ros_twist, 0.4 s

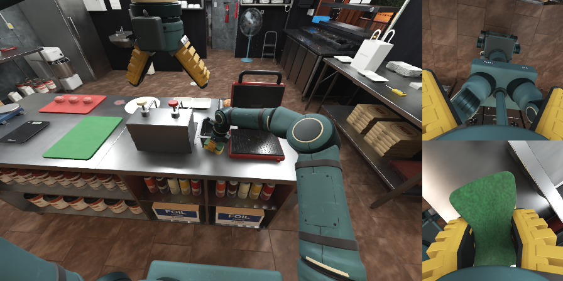R 658 27 116, 12 21 -97, 87 -49 0, 36. L 379 104 546, 0 0 -100, 0 -100 0, 87. Camera 92 6 673, 73 5 -68, 7 -100 0

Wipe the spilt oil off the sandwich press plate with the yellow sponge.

right_twist: {linear: {x: 0.031, y: -0.164, z: 0.036}, angular: {x: -0.02, y: -0.02, z: -0.72}}
right_gripper: {position: 0.031}
left_twist: {linear: {x: 0.000, y: 0.000, z: 0.000}, angular: {x: 0.00, y: 0.00, z: 0.00}}
left_gripper: {position: 0.087}
